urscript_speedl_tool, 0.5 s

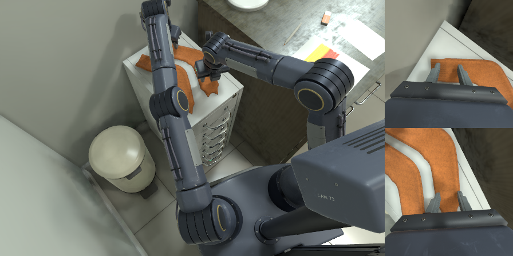R 42 807 572, -7 97 24, 97 0 26, 42. L -109 806 732, 10 96 28, 94 0 -34, 42. Base. Camera 1456, -2 91 41, 100 2 0

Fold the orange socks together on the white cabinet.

speedl(in_tool([-0.011, -0.003, 0.041, 0.01, -0.01, -0.04]), a=5) # right
rq_move(158) # right
speedl(in_tool([-0.014, -0.004, 0.046, 0.02, 0.00, -0.03]), a=5) # left
rq_move(157) # left
set_base([0.000, 0.000, 0.000])
